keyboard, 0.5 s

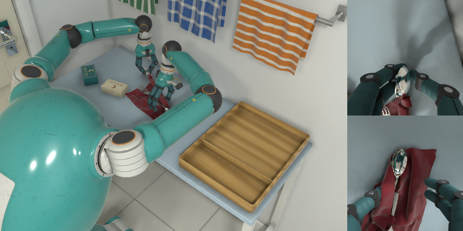R -47 937 1078, -20 96 -21, -61 -29 -73, 64, tips 0 -41 145, 12 40 147, -12 40 147. L -115 940 1308, 1 100 -1, 93 -1 36, 0, tips 0 13 145, 12 -5 147, -12 1 144. Base. Camera 966, 1 68 73, 100 -1 0

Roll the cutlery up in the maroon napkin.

R> a1 f3 s1 thumb 0 -1 0
